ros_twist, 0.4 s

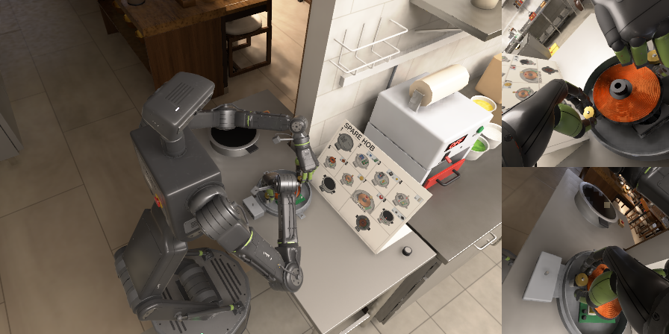R 341 -45 56, 1 0 -100, 27 96 1, 36, tips 15 21 125, 23 72 125, 7 73 125, -10 40 66, -22 39 59. L 502 -43 57, 0 -1 -100, 15 99 -1, 16, tips 19 -29 124, 24 -63 126, 5 -57 125, -10 -43 56, -22 -42 51. Base. Camera -174 -710 1205, 35 54 -76, 85 -52 2

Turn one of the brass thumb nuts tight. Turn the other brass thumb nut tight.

right_twist: {linear: {x: 0.000, y: 0.000, z: 0.000}, angular: {x: 0.00, y: 0.00, z: 0.00}}
right_gripper: {position: 0.036}
right_thumb: {thumb_x: 0.000, thumb_y: 0.000, thumb_z: 0.000}
right_index: {index_x: 0.000, index_y: 0.000, index_z: 0.000}
right_middle: {middle_x: 0.000, middle_y: 0.000, middle_z: 0.000}
right_ring: {ring_x: 0.000, ring_y: 0.000, ring_z: 0.000}
right_little: {little_x: 0.000, little_y: 0.000, little_z: 0.000}
left_twist: {linear: {x: 0.001, y: -0.001, z: 0.000}, angular: {x: 0.00, y: 0.00, z: 0.00}}
left_gripper: {position: 0.040}
left_thumb: {thumb_x: -0.009, thumb_y: 0.033, thumb_z: 0.001}
left_index: {index_x: 0.002, index_y: -0.030, index_z: -0.002}
left_middle: {middle_x: 0.002, middle_y: -0.043, middle_z: 0.003}
left_ring: {ring_x: 0.001, ring_y: 0.003, ring_z: 0.010}
left_little: {little_x: -0.001, little_y: 0.002, little_z: 0.008}
cmd_vel: {linear: {x: 0.000, y: 0.000}, angular: {z: 0.000}}
